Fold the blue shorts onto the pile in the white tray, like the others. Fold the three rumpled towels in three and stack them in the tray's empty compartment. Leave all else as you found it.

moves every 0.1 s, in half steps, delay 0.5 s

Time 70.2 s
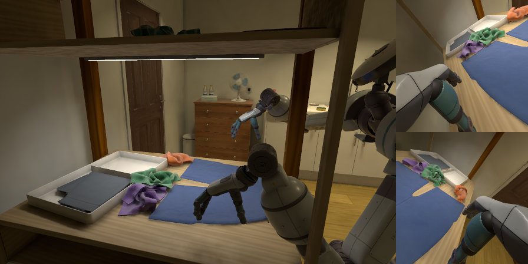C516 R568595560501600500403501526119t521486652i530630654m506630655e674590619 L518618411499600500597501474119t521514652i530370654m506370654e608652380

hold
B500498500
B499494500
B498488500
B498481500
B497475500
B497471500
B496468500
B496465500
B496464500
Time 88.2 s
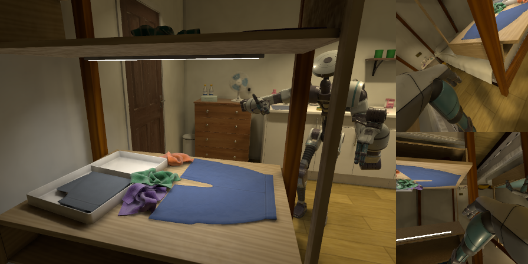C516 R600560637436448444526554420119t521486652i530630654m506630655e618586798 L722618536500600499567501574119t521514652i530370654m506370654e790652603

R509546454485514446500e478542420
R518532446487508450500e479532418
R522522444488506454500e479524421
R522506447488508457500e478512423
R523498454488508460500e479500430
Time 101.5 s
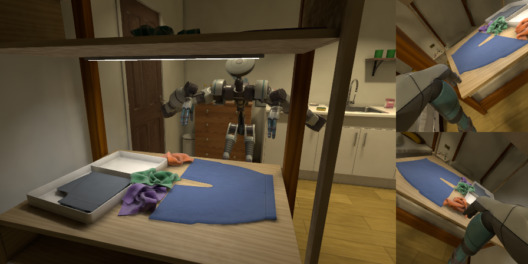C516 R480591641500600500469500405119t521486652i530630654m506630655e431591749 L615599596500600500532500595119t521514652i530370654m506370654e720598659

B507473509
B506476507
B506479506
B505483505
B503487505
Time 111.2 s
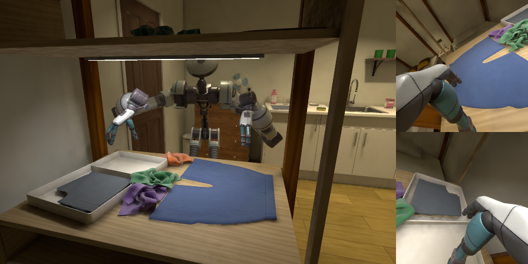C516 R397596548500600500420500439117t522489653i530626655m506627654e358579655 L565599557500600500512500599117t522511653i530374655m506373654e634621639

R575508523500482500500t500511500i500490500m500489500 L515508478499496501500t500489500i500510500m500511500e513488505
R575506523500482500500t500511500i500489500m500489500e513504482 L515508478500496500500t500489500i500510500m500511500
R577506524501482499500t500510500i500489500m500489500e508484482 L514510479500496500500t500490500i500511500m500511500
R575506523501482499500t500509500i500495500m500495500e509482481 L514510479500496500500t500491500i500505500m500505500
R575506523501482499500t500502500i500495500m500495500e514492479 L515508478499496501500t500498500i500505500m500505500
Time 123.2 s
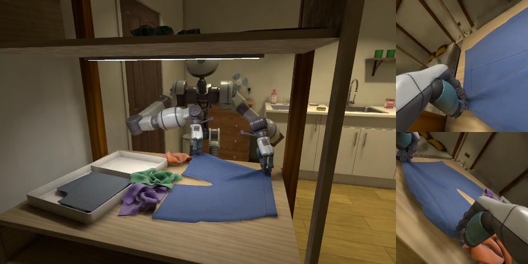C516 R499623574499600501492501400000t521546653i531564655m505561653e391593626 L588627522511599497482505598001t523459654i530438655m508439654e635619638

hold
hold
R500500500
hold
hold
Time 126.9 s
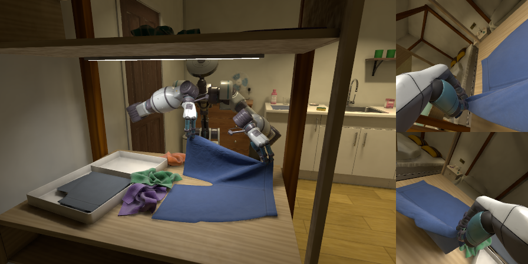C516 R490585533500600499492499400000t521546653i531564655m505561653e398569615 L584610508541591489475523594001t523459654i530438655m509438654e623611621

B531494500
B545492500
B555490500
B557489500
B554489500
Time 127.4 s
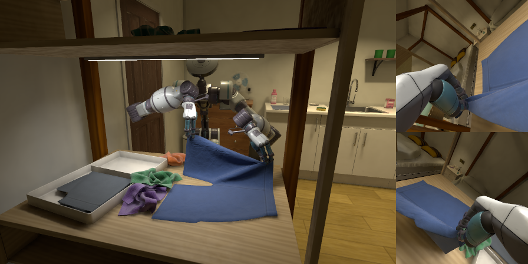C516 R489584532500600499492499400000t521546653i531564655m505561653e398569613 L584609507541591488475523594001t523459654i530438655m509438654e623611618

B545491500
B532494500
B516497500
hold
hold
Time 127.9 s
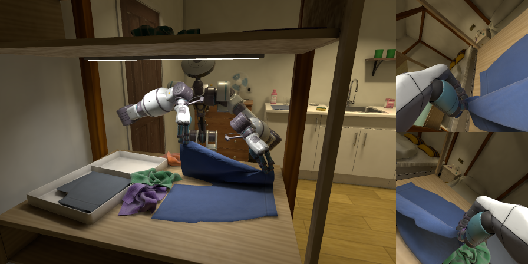C516 R481586507500600500492500400000t521546653i531564655m505561653e391569592 L576611482541591489475522594001t523459654i530438655m508439654e616611598

hold
hold
hold
hold
hold
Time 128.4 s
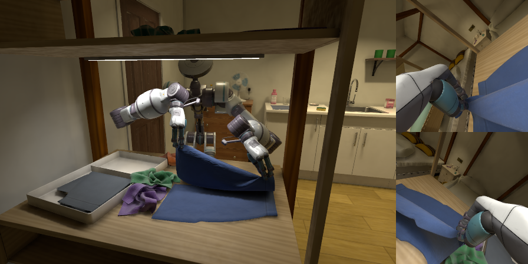C516 R478585496500600500492500400000t521546653i531564655m505561653e386569578 L572610471541591489475522594001t523459654i530438655m508439654e611611584

hold
hold
hold
hold
hold
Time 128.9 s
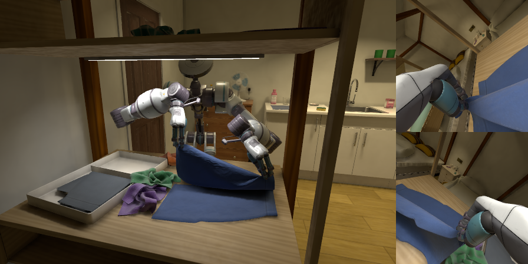C516 R478585496500600499492499400000t521546653i531564655m505561653e386569579 L572610471541591489475523594001t523459654i530438655m508439654e611611584

hold
hold
hold
R495510483504502499500 L500504494506502500500
R493518466509502498500 L499508487513502499500
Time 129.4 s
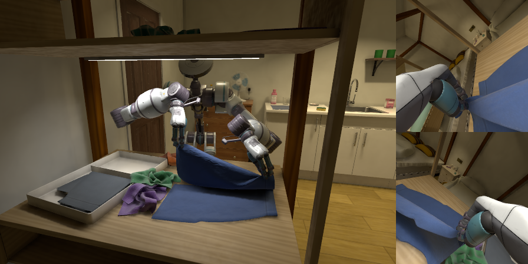C516 R478585496500600499492499400000t521546653i531564655m505561653e386569579 L572610471541591489475523594001t523459654i530438655m508439654e611611584

R490524457511504498500 L499512484516502499500
R490524457511504498500 L496514484516502499500
R489524458511504498500 L499512484516502499500
R490522460510504499500 L499510487517504501500
R490522460509504498500 L499510487517504501500
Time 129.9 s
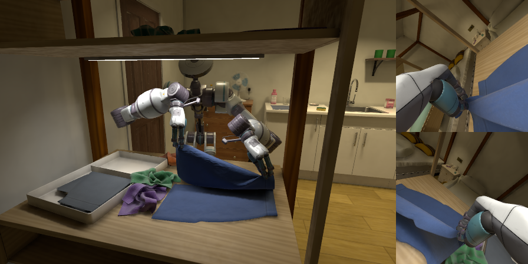C516 R477587493501600502491502400000t521546653i531564655m505561653e388570578 L572610471541591492476519595001t523459654i530438655m508439654e610610583

R492522459509504498500e520494490 L501510486516502499500
R490524457509502498500 L498512486516502499500
R490522457510502499500 L498510486514504501500
R489522458510504499500 L498510486514504501500
R492522459509504498500 L501512486516502499500
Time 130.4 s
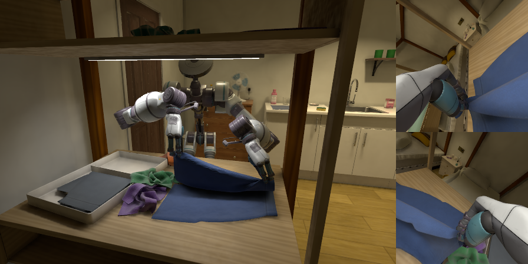C516 R475593483503599513487513402000t521546653i531564655m505561653e394571575 L572614467541591505478504598001t523459654i530438655m508439654e605607578

R492526461509504498500 L499512487516502499500
R492528464509504498500 L499514487515504502500
R491532470510504499500 L499514487514504503500
R494536473508504500500 L500516489515504505500
R497540476507504499500 L500518492517504504500
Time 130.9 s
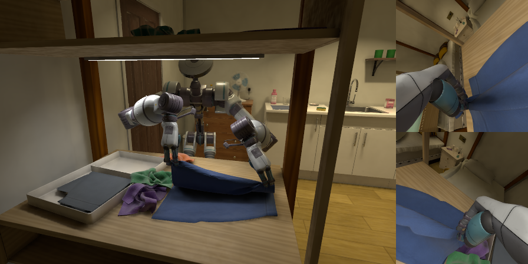C516 R472599472505597522485523404000t521546653i531564655m505561653e402570571 L572617464542589517480490598001t523459654i530438655m508439654e599604572

R494542476507504499500 L500516492515504505500
R494540476507504499500 L499518490515504505500
R494540476508502500500 L499518490515504505500
R494540476508502500500 L502518490515504505500
R494540476508504500500 L500518492515504505500
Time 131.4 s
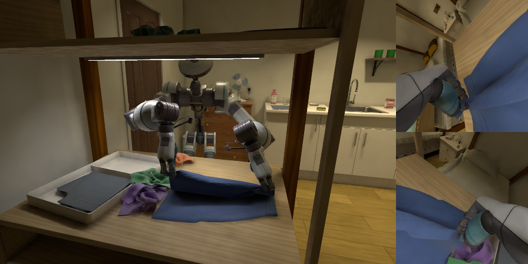C516 R471607465508595530482531407000t521546653i531564655m505561653e409570569 L572620462541587528484477596001t523460654i530438655m508439654e595601569

R495540474507504499500 L499520490517504504500
R495540474506504500500 L499518490517502504500
R495540474506504500500 L499518490515502505500
R495538477507502499500 L500516492513504505500
R498524486506502500500 L502510496508504503500
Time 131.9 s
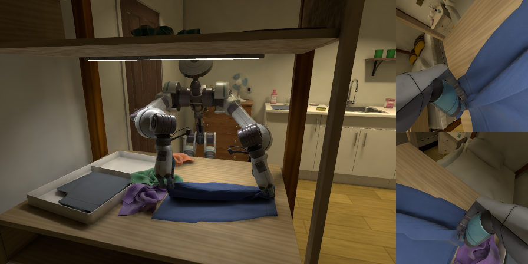C516 R469618459510592538480539410000t521546653i531564655m505561653e420571566 L572625460538584539488463592000t523460654i530438655m508439654e589598565

L501504499
hold
hold
R499500499499500501500
hold
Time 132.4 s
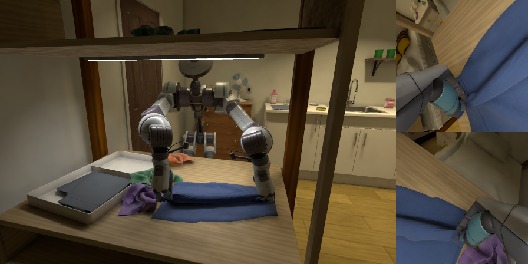C516 R468628453512589544478546414000t521546653i531564655m505561653e437567563 L571629458536579549492450586000t524460654i530438655m508439654e582593560

hold
hold
R499500501 L500500500
hold
hold
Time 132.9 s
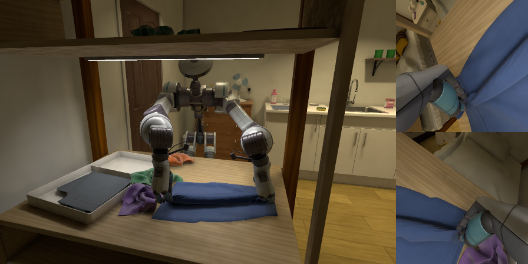C516 R468628453511589544477545414000t521546653i531564655m505561653e440566563 L571629458537579550493449586000t524460654i530438655m508439654e581592560

hold
R497500497497500500500 L499502493504500502500
R493500493496500501500 L496502487506502503500
R489502491496500501500 L491502484507502505500
R489504491496500501500 L491504484507502505500
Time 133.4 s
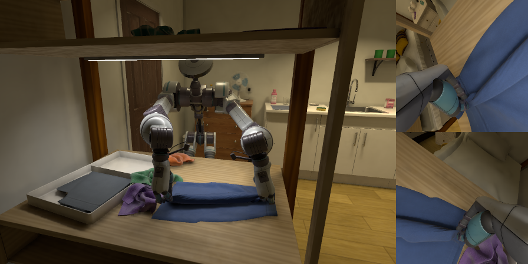C516 R468628453511589544477545414000t521546653i531564655m505561653e440567563 L571630458537579550493449586000t524460654i530438655m508439654e581592560

R490504493494500500500 L492502483507502505500
R490502493 L494502484506504503500
R495500494497500500500 L493500490503502503500
R499500499
hold
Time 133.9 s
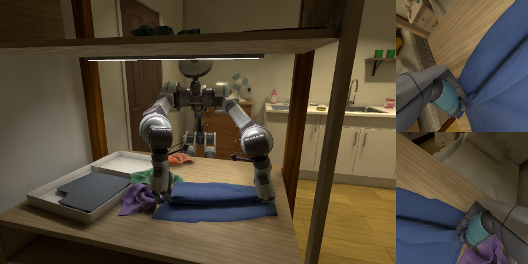C516 R466629451511591541477543412000t521546653i531564655m505561653e438567563 L570630455535577553495445583000t524460654i530438655m508440654e575587556

L503502500
R500500500
hold
Lt502464486m499510495
Rt503526490i498481492m501497497 Lt501471489i499516493m498506497
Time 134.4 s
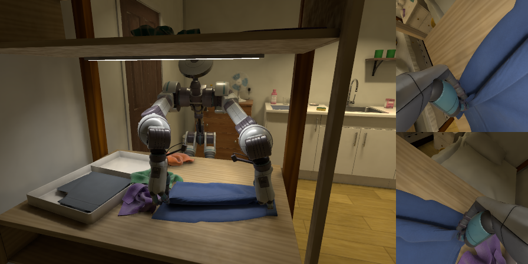C516 R465629450511591539477540411000t521546653i531564655m505561653e436568564 L569630453534576555497443582000t524460654i530438655m508440654e570582554

Rt502507497i499500498m501510500 Lt499489496i500497499m498491500
Rt500487500i498520501m500521501 Lt497507499i500479500m498478501
Rt500481501i496523501m500517501 Lt497512500i497475501m499476501
Rt500479501i498521499m500517501 Lt498517501i497478499m500482500
Rt500490501i498509499m500508501 Lt499508501i498490500m500492500
Rt500498500i498503499 Lt500502500i499498500m500498500
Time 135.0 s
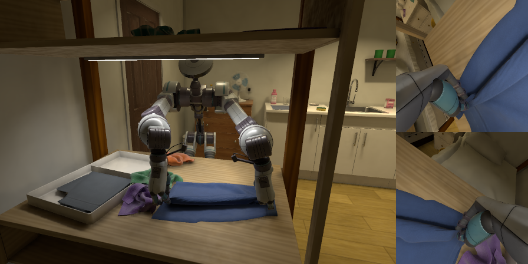C516 R465629450511591539477540411000t521548652i536563655m506564653e436568564 L569630453534577555497443582001t524459654i533438654m506437654e570582554

Rm500501500
Ri500499500
hold
hold
hold
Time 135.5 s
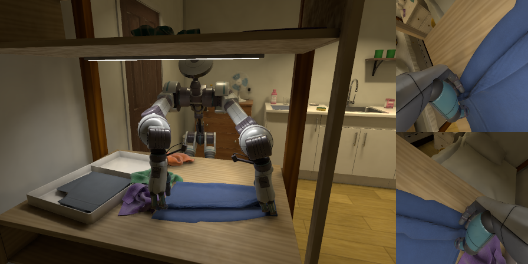C516 R465629450511591539477540412039t521528653i530588655m506587655e436568564 L569630453534577555497443582040t521472654i529411654m506412654e570582554

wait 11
L499498501
hold
hold
R499484490491500502500 L496484493490502501500
R498468483486500505500e469494504 L492468486479502503500
R495460480481500506500e462490503 L489460483473502503500
R498460480480500505500 L491460484473502503500
R499464482480500505500 L491464487473500503500e542522519
R501464486481500503500 L493466493473498506500
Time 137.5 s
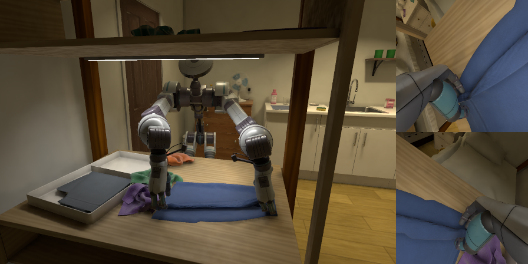C516 R465629450511591539477540411038t521529653i530587655m506587654e436568564 L569630453534577555497443582038t521471653i529413655m506413655e570583554

R503466492483500505500 L492466497473498506500
R505466493483500505500 L493466501474498505500
R506466495481500503500 L493466501474498505500
R504468496481500503500 L493468501474498505500
R504470496483500505500 L492466500473498506500
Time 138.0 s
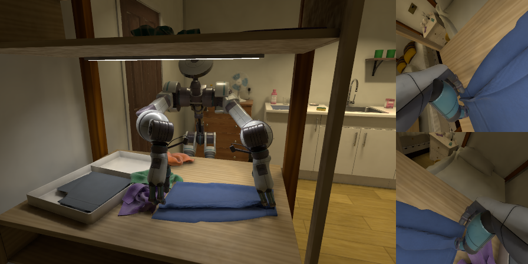C516 R464620445506597524475525406038t521529653i530587655m506587654e428567564 L566621448533588536500462593038t521471653i529413655m506413655e580589558

R505470493484500504500 L492470500474498505500
R504480496 L496482501484498504500
R501494499496500501500
R499502499
L499502499501500499500
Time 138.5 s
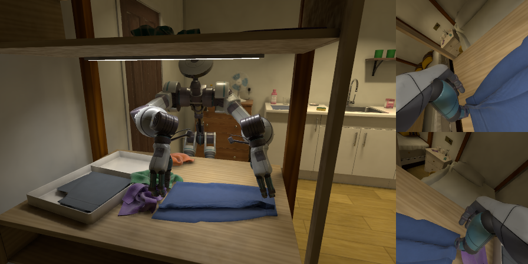C516 R465611442502600508475508404038t521529653i530587655m506587654e419567566 L564613447528595514499486599038t521471653i529413655m506413655e590596564

hold
hold
R501498501 L500500500
hold
hold
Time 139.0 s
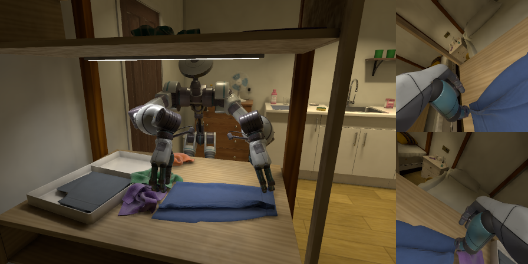C516 R466607441500600500475500403038t521529653i530587655m506587654e416567567 L563608447525597502498498600038t521471653i529413655m506413655e593599567

R500500500
hold
hold
R507510513494500503500t500496500i500504500m500504500 L497510506496500504500t500503500i501497500m500497500
R513520526487500504500t500493500i500508500m500507500 L491522511491502508500t500506500i501494500m500494500
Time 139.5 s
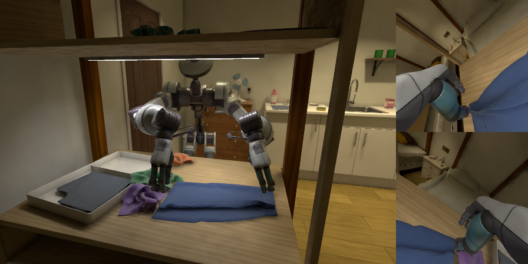C516 R466607441500600500475500403038t521529653i530587655m506587654e416567567 L563608446526597503498498600038t521471653i529413655m506413655e593599567

R516528535484500504500t500490500i500510500m500510500e450530519 L489530515490502512500t500510500i500491500m500491500
R516528535481500503500t500489500i500511500m500511500 L488526514490502512500t500511500i500490500m500490500
R517526533481500503500t500489500i500511500m500511500 L490526512490502512500t500511500i500489500m500489500
R517528533484500504500t500488500i500511500m500511500 L490526512488502511500t500511500i500489500m500489500
R516526532484500504500t500490500i500509500m500509500 L490528512488502511500t500511500i500490500m500490500
R516528532484500504500 L490528512491502511500
R514530530486500505500 L490528512491502511500
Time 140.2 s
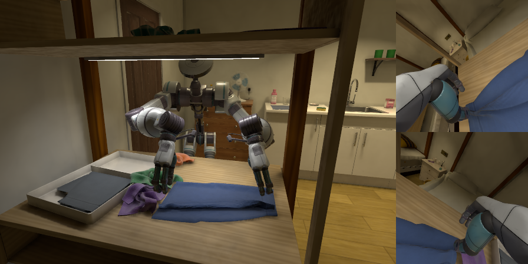C516 R468611446497600491475490404054t521521653i530596655m506596655e407573570 L561613448520598497499504600053t521479653i530405655m506405655e596606572

R513528526487500504500 L491526511491502508500
R508530514 L495528507
R501532504e497510506 L499528501
R500532500 L500528500
R500532500500500500500 L500530500
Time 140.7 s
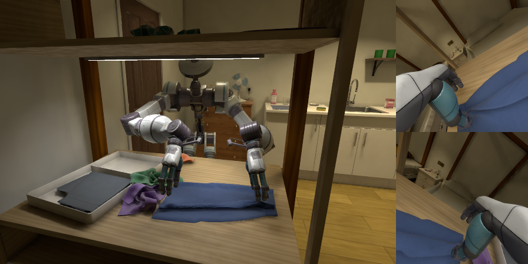C516 R472617453494597476475475406082t521507653i530609655m506609655e401580574 L558619451511599488500512599082t521493653i530391655m506391655e599614578

R500532500 L500530500
R499530499 L500526500
R499518499 L500516500
R500508500
hold
